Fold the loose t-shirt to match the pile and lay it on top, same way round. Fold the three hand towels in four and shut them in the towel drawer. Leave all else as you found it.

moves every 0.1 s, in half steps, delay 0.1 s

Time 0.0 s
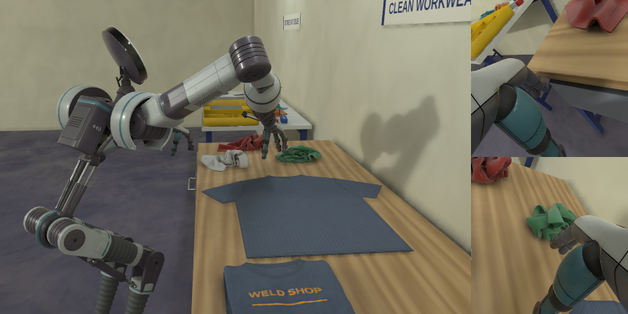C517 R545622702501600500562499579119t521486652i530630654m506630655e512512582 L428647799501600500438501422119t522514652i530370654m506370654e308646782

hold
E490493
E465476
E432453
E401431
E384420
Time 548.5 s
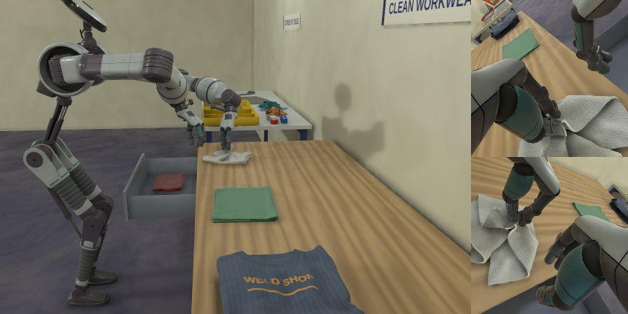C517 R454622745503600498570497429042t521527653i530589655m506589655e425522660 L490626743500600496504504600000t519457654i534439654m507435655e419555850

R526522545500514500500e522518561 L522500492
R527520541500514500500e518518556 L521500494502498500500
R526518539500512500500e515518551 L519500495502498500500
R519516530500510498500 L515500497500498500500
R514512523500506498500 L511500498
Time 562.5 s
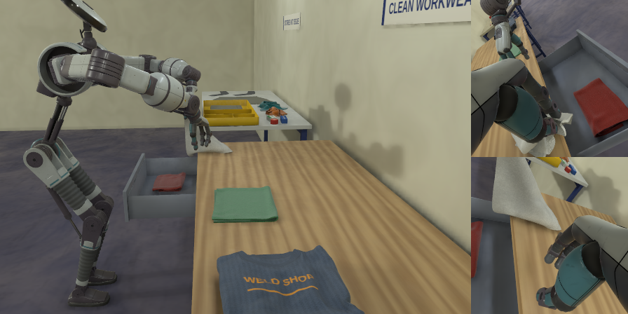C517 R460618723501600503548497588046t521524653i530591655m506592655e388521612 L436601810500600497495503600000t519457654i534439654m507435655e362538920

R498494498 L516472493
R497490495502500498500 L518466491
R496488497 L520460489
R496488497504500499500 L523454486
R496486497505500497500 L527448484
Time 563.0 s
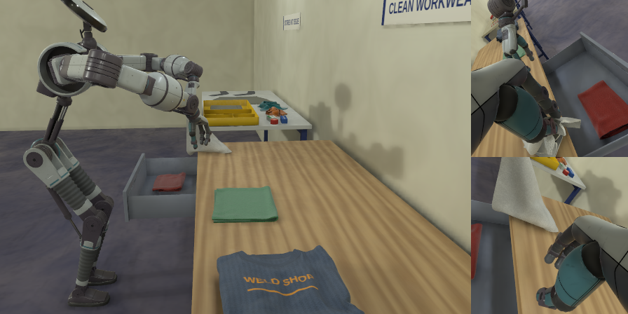C517 R459616722502600505548495587046t521524653i530591655m506592655e386521611 L439594808500600497495503600000t519457654i534439654m507435655e366535918

R497486495 L527444485
R497484495504500499500 L529442483e527476484
R497484495504500499500 L529442485500500498500e527472483
R495484495504500499500 L529442485e527474483
R495486495505500497500 L529442485e527478483
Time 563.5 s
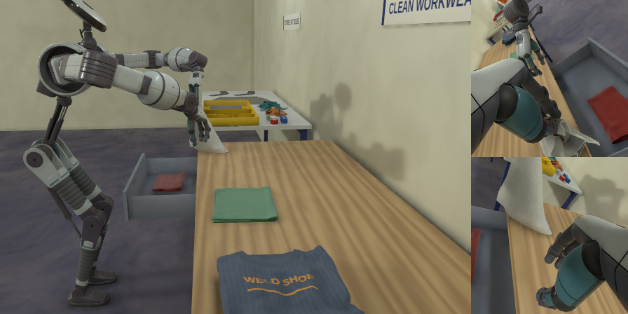C517 R458612722504600508548491587046t521524653i530591655m506592655e382522608 L447580804500600497495503600000t519457654i534439654m507435655e373530914

R497486495505500497500 L529442483e528478481
R497484495504500499500 L529442483e530478477
R497482495504500499500 L527440483e526476480
R495486495504500499500 L527444483e526476480
R497482495505500497500 L526440482e526476478
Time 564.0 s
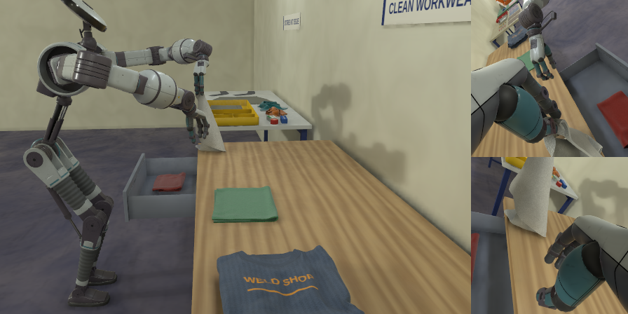C517 R457609720506599512548487587046t521524653i530591655m506592655e378522606 L454565800500600497495503600000t519457654i534439654m507435655e380524908

R496484497505500497500 L526440480e527474476
R496484497 L526442482e527472474
R497486495504500499500 L526442482e527470472
R497484495504500499500 L526442482e525472474
R495484495505500497500 L526440480e528474470
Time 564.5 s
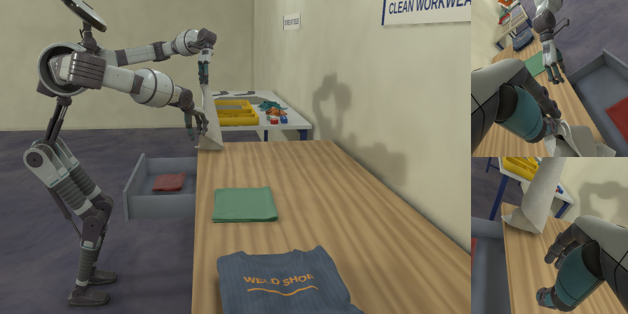C517 R457604720508598515548482586046t521524653i530591655m506592655e374522603 L461549795500600497495503600000t519457654i534439654m507435655e387518902

R495486495 L524442482e525474472
R497482495505500497500 L526438482e523472472
R497486495504500499500 L526442482e524472470
R497482495504500499500 L526440482e522468469
R496486497504500499500 L524446482e519470471
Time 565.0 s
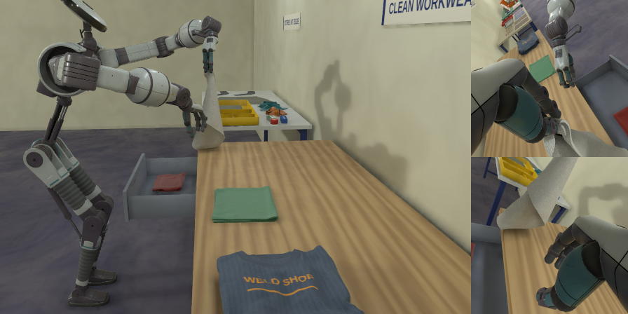C517 R456600718511598519547478585046t521524653i530591655m506592655e370523601 L467534791500600497495503600000t519457654i534439654m507435655e394511894

R496488497504500499500 L521452483e519474471
R496488497504500499500 L519456485
R498488498 L516458489
R496496497502500498500 L512472492
R498494498 L509478494
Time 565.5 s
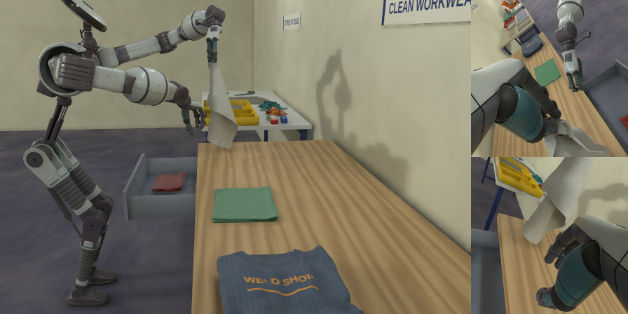C517 R455597718512597522547475585046t521524653i530591655m506592655e367523599 L472522786500600497495503600000t519457654i534439654m507435655e398504887

L505486497
L502494498
hold
hold
hold
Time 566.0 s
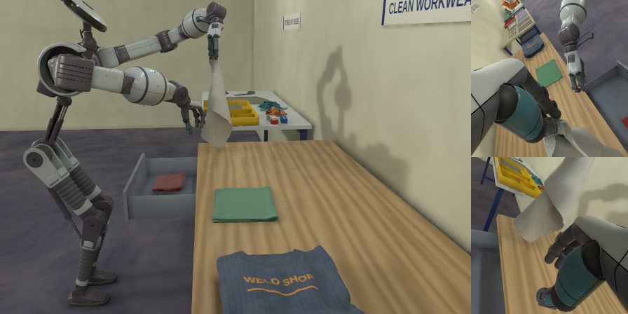C517 R455596717512597523547474584046t521524653i530591655m506592655e366524599 L474518786500600497495503600000t519457654i534439654m507435655e400503885

hold
hold
hold
hold
hold
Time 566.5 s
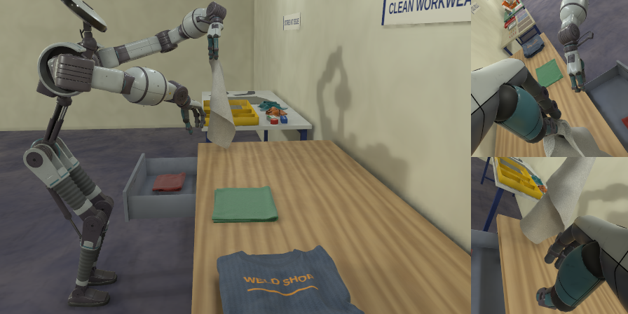C517 R455596717512597523547474584046t521524653i530591655m506592655e366524599 L474518786500600497495503600000t519457654i534439654m507435655e400503885

hold
hold
hold
hold
hold
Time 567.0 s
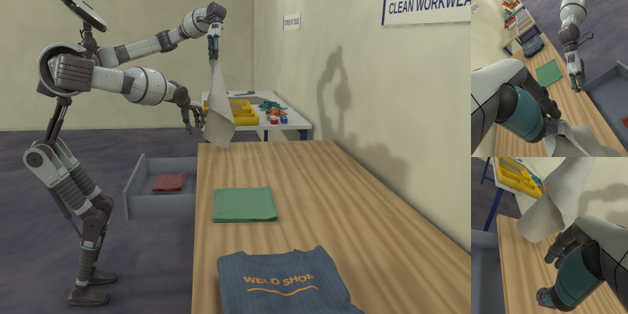C517 R455596718512597523547474584046t521524653i530591655m506592655e366524599 L474518786500600497495503600000t519457654i534439654m507435655e400503885

hold
hold
hold
hold
hold
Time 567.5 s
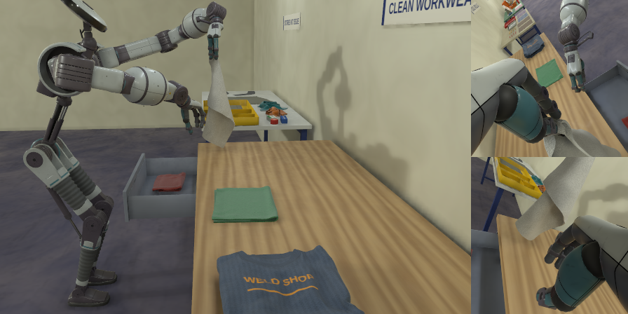C517 R455596718512597523547474584046t521524653i530591655m506592655e366524599 L474518786500600497495503600000t519457654i534439654m507435655e400503885

hold
hold
hold
hold
hold
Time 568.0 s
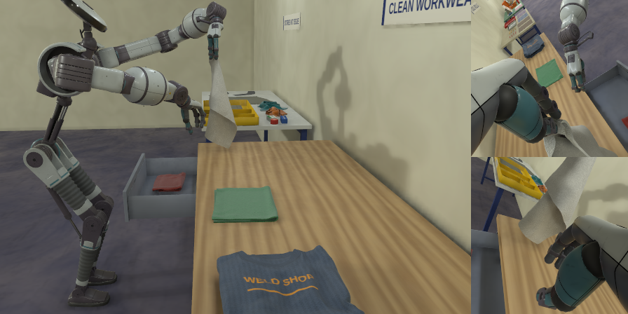C517 R455596718512597523547474584046t521524653i530591655m506592655e366524599 L474518786500600497495503600000t519457654i534439654m507435655e400503885

hold
hold
hold
hold
hold
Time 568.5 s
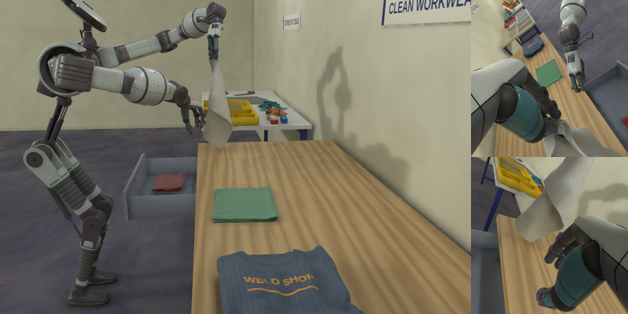C517 R455596718512597523547474584046t521524653i530591655m506592655e366524599 L474518786500600497495503600000t519457654i534439654m507435655e400503885

hold
hold
hold
hold
hold
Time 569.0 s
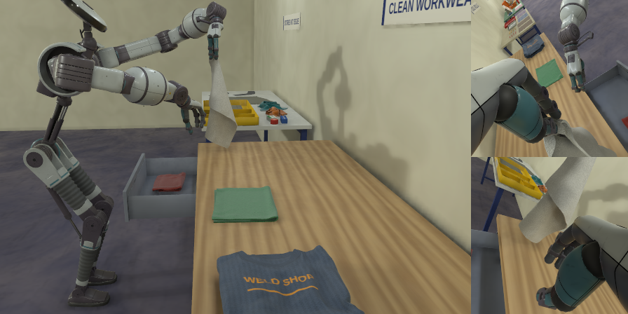C517 R455596717512597523547474584046t521524653i530591655m506592655e366524599 L474518786500600497495503600000t519457654i534439654m507435655e400503885

hold
hold
hold
hold
hold
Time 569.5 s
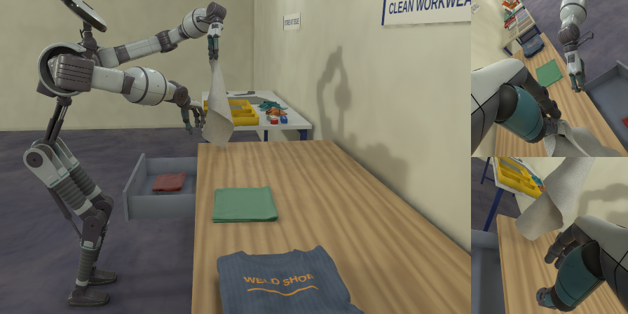C517 R455596718512597523547474584046t521524653i530591655m506592655e366524599 L474518786500600497495503600000t519457654i534439654m507435655e400503885

hold
hold
hold
hold
hold
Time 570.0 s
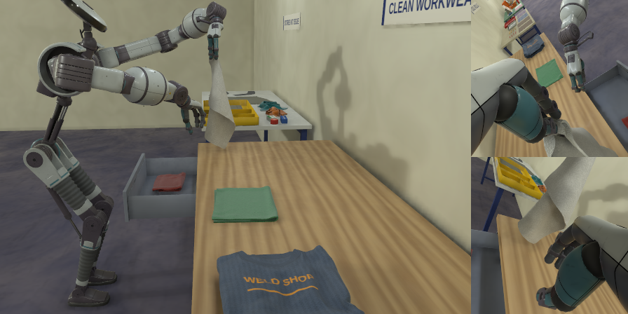C517 R455596718512597523547474584046t521524653i530591655m506592655e366524599 L474518786500600497495503600000t519457654i534439654m507435655e400503885

hold
hold
R500498500504502501500 L500498500500496500500
R500498500506504501500 L500498498500492500500
R500498498508506503500 L500498498500488500500
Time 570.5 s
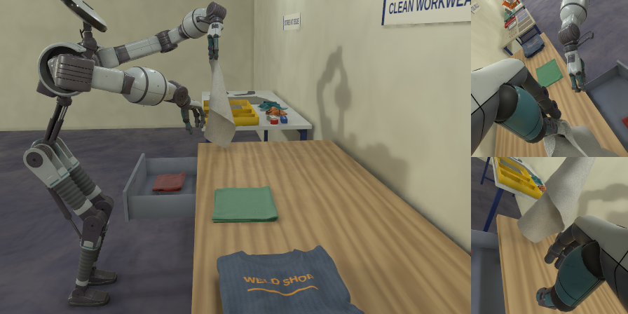C517 R455596718512596523547473584046t521524653i530591655m506592655e366524599 L474518786500600497494503600000t519457654i534439654m507435655e399503885

R498498498509508504500 L500496498500484500500
R498496498511508504500 L502496498500482500500e483486513
R498496498513510504500 L502496498498480500500
R498496498515512505500 L503496496500478500500i495516493
R496498497517512505500 L502496498500476500500
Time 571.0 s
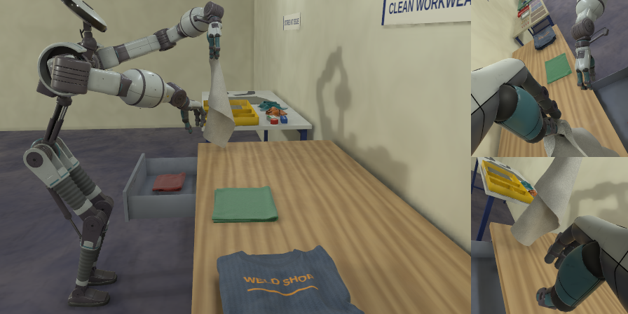C517 R455595717511594531554468578046t521524653i530591655m506592655e363525597 L474518785501600497480504598000t519457654i534440654m507435655e397500887

R498496498519512505500 L503494496500472498500
R499496496521514508500 L503494496500470498500
R498494498521516508500 L503494496500468500500
R497494495521516508500 L503494496500468500500e482476509
R496494497521516506500 L503496496500468498500
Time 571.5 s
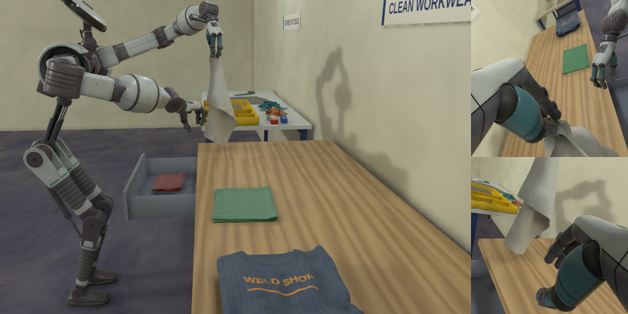C517 R454594717510588546565459564046t521524653i530591655m506592655e357529595 L475516784501600497456503590000t518457654i534441654m507434655e394497890

R496496497523516506500 L503492496500468498500
R496496499523516506500 L503494496500468500500e485474503
R496496497523514508500 L503494496500468500500
R496496497519514507500 L503496496500470498500
R496498497519514505500 L503498496500472498500
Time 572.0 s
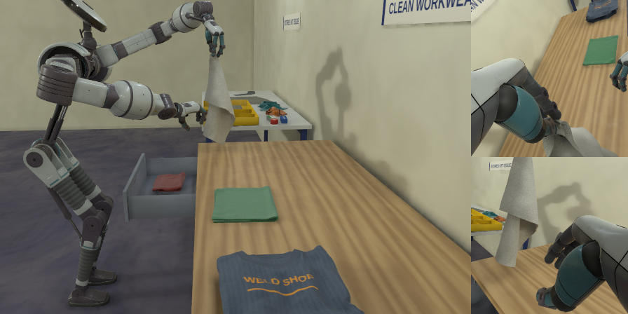C517 R453592717513578561575452546046t521524653i530591655m506592655e352533593 L476515783502600498432503574000t518457654i533441654m506434655e390490891

R498494502517512505500 L503498496500476498500e491476496
R496498499515510505500 L502498498500482500500
R498496500512508502500 L502498498500486500500
R498498500510506502500 L502498498500486500500
R500498502509506504500 L502500498500486498500
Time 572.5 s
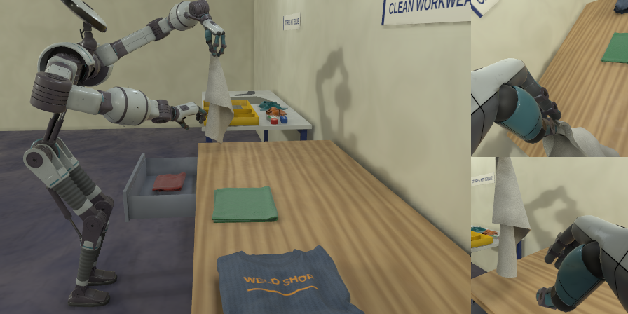C517 R453591717516570569581451532046t521524653i530591655m506592655e347539592 L477515783503600498419503559000t517457654i533441654m506434655e388485890

R500500502509508504500 L500500498500486498500
R500496502510508502500 L500498498500486500500
R498498500509506504500 L500498498500486500500
R498498500509506504500 L500498498502486500500e495482495
R498496502510508502500 L500498498502486500500
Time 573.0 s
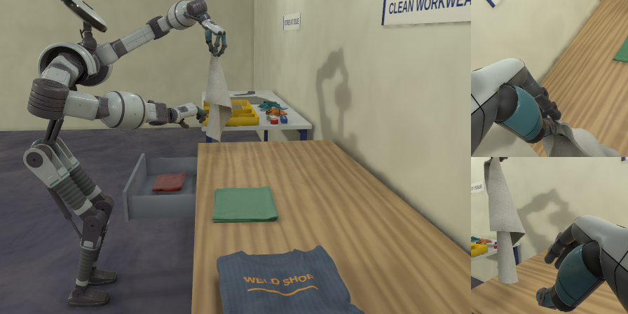C517 R452590717518565574584451523046t521524653i530591655m506592655e344545592 L477515782503600498412504548000t517457654i533441654m506434655e388483889

R496498501511510504500 L502500498500484500500
R498498502513510504500 L503500496500480500500
R500498502515510505500 L502498498500478498500
R498498502517512505500 L503498496502474498500
R496496501521514506500 L503500496502470500500e500470478
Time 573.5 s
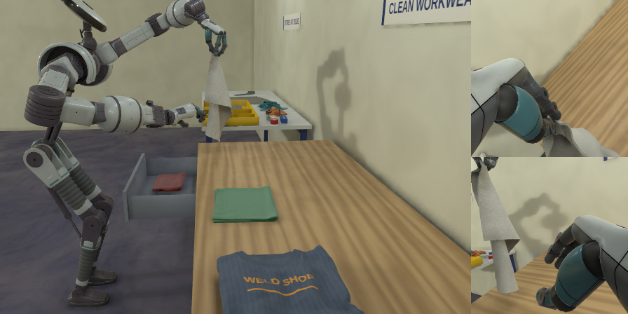C517 R452589718522557579587452511046t521524653i530591655m506592655e340551592 L478515782504600498406504534000t517457654i533442654m506434656e387478887

R495494503521516506500 L503500494500468500500
R495496503521516508500 L503498494500468500500
R497494506521516508500 L503498496502468500500
R495498507523516508500 L505500497502468500500
R495498507523516508500 L503500496502468498500e506472468
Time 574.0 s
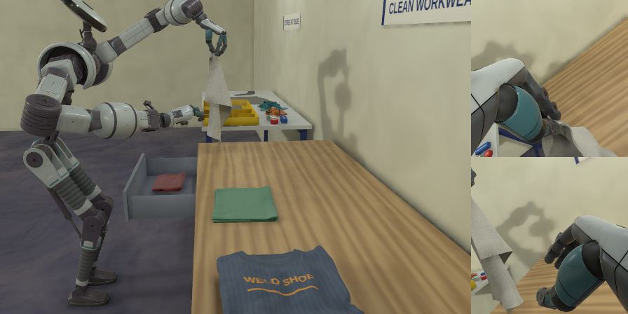C517 R452587718530544585590458490046t521524653i530591655m506592655e335559593 L479515781503600499400503507000t516457653i533442654m507434656e388472881

R497496508521516506500 L503500494502468498500
R495494507521516506500 L501498494502468500500
R495498507523516508500 L503500494500468500500e509474463
R497496508523516508500e496532509 L505498497500468500500
R494496509521516508500 L505500497502468500500
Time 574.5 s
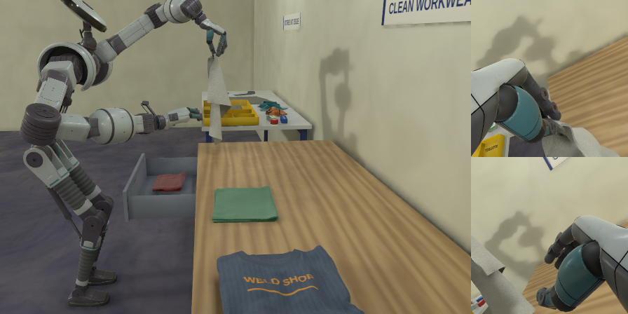C517 R451586720540528587590468470046t521524653i530591655m506592655e333567595 L479515780503600500403503478000t516457653i533442653m507433656e390466873

R494496509521516506500 L503502496502466500500
R497496508521516506500 L503498494502468498500
R495496507521516508500 L503498496502468500500e509480459
R495494507521514508500 L503498496502470500500
R497496508519514505500 L503498496500472500500
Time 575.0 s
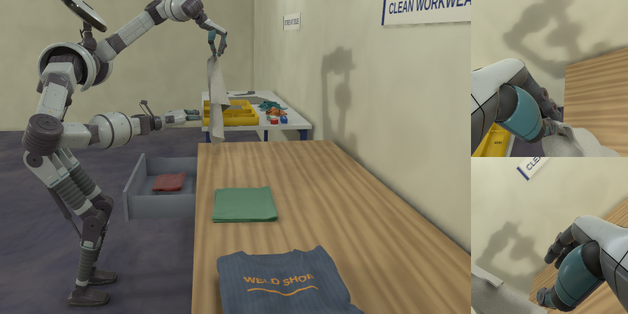C517 R450584722550514585586481452046t521524653i530591655m506592655e332577599 L480515779503600502413504451000t516457653i533443653m507433656e393461863

R497498508517512505500 L503500496500474500500
R497498508515512505500 L503502496502476500500
R497498506513510504500 L502500498502478500500
R497498506513510504500 L502500498502482500500e505490474
R497496506511508504500 L500500498500484500500
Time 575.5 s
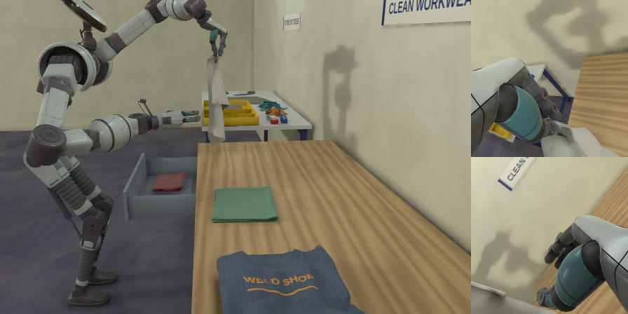C517 R449583724559504581581493441046t521524653i530591655m506592655e331588604 L481515779503600502427504432000t515456653i533443653m507433656e395459855

R497496506509506504500 L500498498500486500500
R497498504506504503500 L500500498500490500500
R500500502504502501500 L502500498502494500500
R500500500502502500500
hold
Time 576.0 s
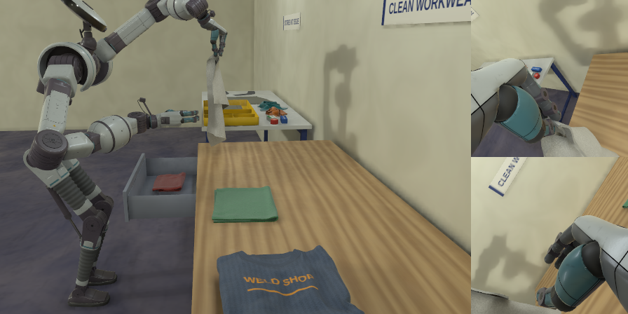C517 R449582725563500578578500437046t521524653i530591655m506592655e331593607 L481515778502600503434504425000t515456653i533443653m507433656e396458851

hold
hold
hold
hold
hold
